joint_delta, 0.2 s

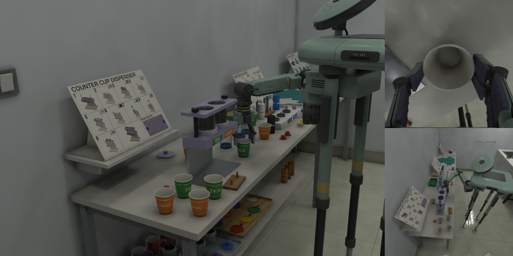R joints 59 99 -84 134 -79 89 97, 565 53 77, 0 0 -100, -36 -93 0, 72. Torso joints 608. Base. Camera -552 1386 682, 71 -64 -29, -68 -73 -4

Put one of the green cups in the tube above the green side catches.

R500500500500500500500489 B500500500
